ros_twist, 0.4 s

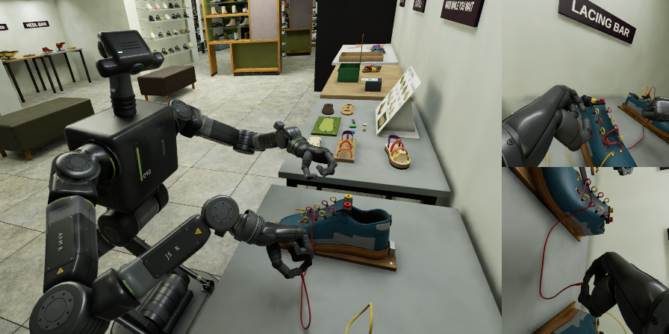R 603 -220 110, 60 -37 -70, 57 82 5, 0, tips 18 37 106, 19 52 107, 7 45 63, -10 43 56, -22 42 51. L 592 84 164, 21 -84 -51, -92 1 -40, 5, tips 18 -33 106, 18 -61 108, 6 -43 74, -10 -41 67, -21 -39 60. Base. Camera 668 -660 607, -31 82 -47, 94 32 -6

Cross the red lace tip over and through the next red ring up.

right_twist: {linear: {x: -0.104, y: 0.095, z: -0.158}, angular: {x: -0.13, y: -0.06, z: 0.02}}
right_gripper: {position: 0.000}
right_thumb: {thumb_x: 0.000, thumb_y: 0.000, thumb_z: 0.000}
right_index: {index_x: 0.000, index_y: 0.000, index_z: 0.000}
right_middle: {middle_x: 0.000, middle_y: 0.000, middle_z: 0.000}
right_ring: {ring_x: 0.000, ring_y: 0.000, ring_z: 0.000}
right_little: {little_x: 0.000, little_y: 0.000, little_z: 0.000}
left_twist: {linear: {x: 0.000, y: 0.001, z: 0.000}, angular: {x: 0.00, y: 0.00, z: 0.00}}
left_gripper: {position: 0.005}
left_thumb: {thumb_x: 0.000, thumb_y: 0.000, thumb_z: 0.000}
left_index: {index_x: 0.000, index_y: 0.000, index_z: 0.000}
left_middle: {middle_x: 0.000, middle_y: 0.000, middle_z: 0.000}
left_ring: {ring_x: 0.000, ring_y: 0.000, ring_z: 0.000}
left_little: {little_x: 0.000, little_y: 0.000, little_z: 0.000}
cmd_vel: {linear: {x: 0.000, y: 0.000}, angular: {z: 0.000}}
